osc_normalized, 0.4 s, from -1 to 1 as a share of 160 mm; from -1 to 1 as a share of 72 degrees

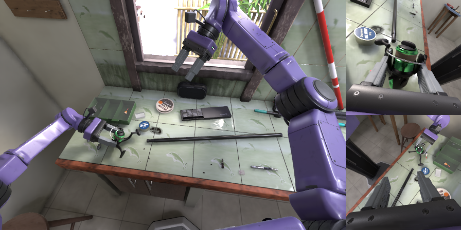R 558 -110 348, -35 61 -71, 86 51 0, 58. L 519 182 59, -32 -84 -43, -94 23 24, 62. Base. Head -9 50. Camera 126 -11 656, 63 -10 -77, -15 -99 0

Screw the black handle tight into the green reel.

[0.000, 0.000, 0.000, 0.000, 0.000, 0.000, -0.24, 0.003, 0.001, -0.026, 0.000, 0.000, 0.000, -0.10, 0.000, 0.000, 0.000, 0.000, 0.000]
